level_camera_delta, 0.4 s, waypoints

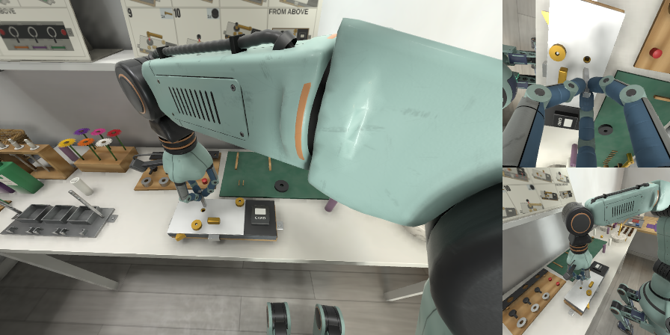R -127 338 246, 1 100 1, 31 -1 95, 4, tips 0 -9 146, 9 5 147, -9 6 146. Base. Head 3 45. Camera 468, 0 71 70, 100 0 0

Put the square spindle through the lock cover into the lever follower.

R491501498500500501496t500507496i487493492m511497494 B500500500
